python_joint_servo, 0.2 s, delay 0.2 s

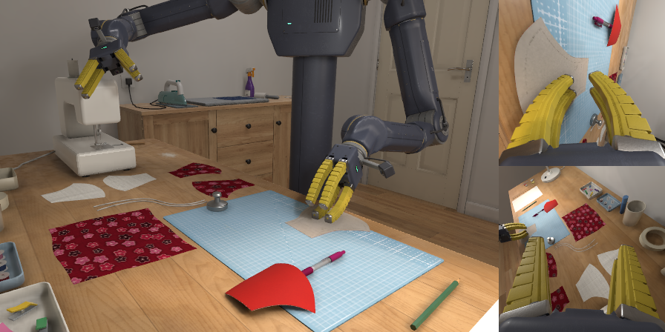R joints 13 78 -29 116 -102 28 1, 557 -400 269, 67 51 -54, 40 -86 -32, 110. L joints 6 18 -26 103 20 -52 -61, 605 146 28, 79 -26 -55, 53 -17 83, 26. Camera 1312 265 311, -90 -35 -26, -36 93 0
right.servo_j([0.230, 1.368, -0.507, 2.019, -1.784, 0.492, 0.012])
right.gripper.move(0.110)
left.servo_j([0.098, 0.320, -0.453, 1.798, 0.350, -0.901, -1.065])
left.gripper.move(0.026)

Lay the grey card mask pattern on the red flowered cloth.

right.servo_j([0.232, 1.367, -0.507, 2.019, -1.789, 0.494, 0.015])
left.servo_j([0.069, 0.337, -0.451, 1.814, 0.354, -0.909, -1.059])
left.gripper.move(0.028)
